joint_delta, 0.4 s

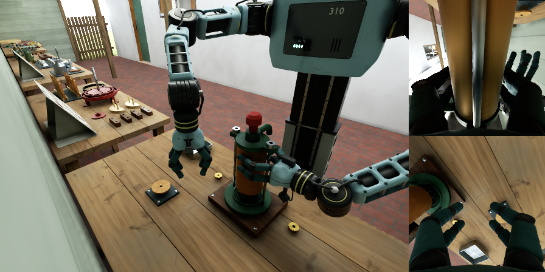R joints 91 31 -115 80 -85 66 -88, 531 -167 176, 0 0 -100, 72 -70 -1, 45, tips 19 -31 131, 19 31 131, -19 31 131, -19 -31 131. L joints 39 31 -75 74 -24 58 -28, 406 -41 198, -17 -99 -1, 99 -17 0, 76, tips 19 46 131, 19 -46 131, -19 -46 131, -19 46 131. Torso joints 843. Base. Camera 871 176 566, -66 -56 -51, -63 78 -4

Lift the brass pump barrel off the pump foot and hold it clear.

R500501499504498498503501t500500500i500500500m500500500r500499500 L583603502714511404628485t499462492i500557481m500557481r500443481 T501 B500500500
